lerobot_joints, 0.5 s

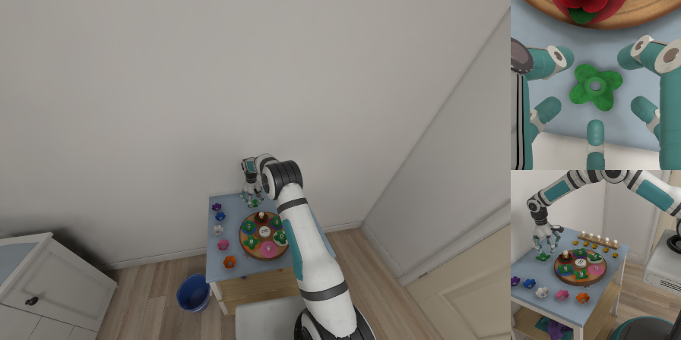R joints -10 56 69 -4 59 -37, 700 100 92, -7 -7 -99, 65 76 -10, 69, tips 0 -43 146, 40 -13 146, 25 34 146, -25 34 147, -40 -13 146. Torso joints 676. Base. Camera 28 177 873, 77 -10 -63, -13 -99 0
{"j1.pos": -10.1, "j2.pos": 56.2, "j3.pos": 69.3, "j4.pos": -3.9, "j5.pos": 59.3, "j6.pos": -37.2, "grip.pos": 44, "thumb_x.pos": 0.0, "thumb_y.pos": -42.6, "thumb_z.pos": 146.5, "index_x.pos": 40.4, "index_y.pos": -13.3, "index_z.pos": 146.5, "middle_x.pos": 25.4, "middle_y.pos": 34.1, "middle_z.pos": 146.5, "ring_x.pos": -25.2, "ring_y.pos": 34.3, "ring_z.pos": 146.5, "little_x.pos": -40.3, "little_y.pos": -13.1, "little_z.pos": 146.4, "t1.pos": 675.9, "forward.pos": 0.0, "left.pos": 0.0, "turn_left.pos": 0.0}

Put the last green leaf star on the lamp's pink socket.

{"j1.pos": -9.1, "j2.pos": 63.4, "j3.pos": 59.4, "j4.pos": -3.3, "j5.pos": 61.4, "j6.pos": -32.2, "grip.pos": 44, "thumb_x.pos": 0.0, "thumb_y.pos": -42.6, "thumb_z.pos": 146.6, "index_x.pos": 40.4, "index_y.pos": -13.0, "index_z.pos": 146.4, "middle_x.pos": 24.9, "middle_y.pos": 34.4, "middle_z.pos": 146.7, "ring_x.pos": -25.3, "ring_y.pos": 34.2, "ring_z.pos": 146.4, "little_x.pos": -40.7, "little_y.pos": -12.7, "little_z.pos": 146.3, "t1.pos": 675.9, "forward.pos": 0.0, "left.pos": 0.0, "turn_left.pos": 0.0}
